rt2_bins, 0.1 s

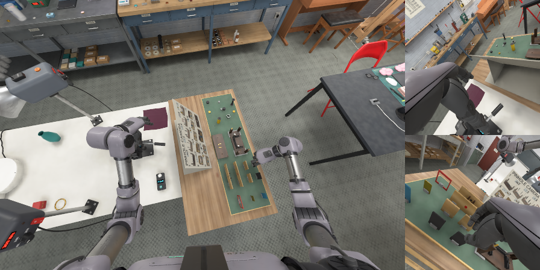R 344 -346 109, -1 6 -100, -25 97 6, 18, tips 15 30 125, 22 64 125, 5 63 125, -11 40 66, -27 37 59. L 481 270 320, 0 0 -100, -94 34 0, 96, tips 15 12 123, 26 -105 124, 5 -106 125, -16 -106 122, -40 -102 103. Base. Head -3 69. Camera 216 -3 939, 36 -2 -93, -5 -100 0

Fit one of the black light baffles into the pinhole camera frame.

0 128 128 128 128 128 128 207 128 128 128 128 128 128 128 128 128 128 128 128 128 128 128 128 128 128 128 128 128 0 128 128 128 128 128 128 128 128 128 128 128 128 128 128 128 128 128 128 128 128
